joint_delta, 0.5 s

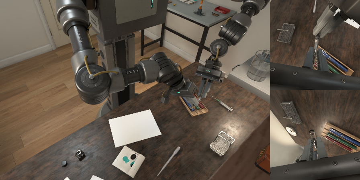R joints 67 16 -87 105 -51 -41 47, 518 49 112, 42 49 -76, -82 -16 -55, 12. L joints 87 38 -114 116 -30 -21 -107, 506 111 118, 31 -51 -80, -95 -21 -23, 11. Torso joints 734. Base. Camera 823 -438 707, -60 37 -71, 52 85 0

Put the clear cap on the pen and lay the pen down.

R500497500498499499501516 L500502499500500500498489 B500500500
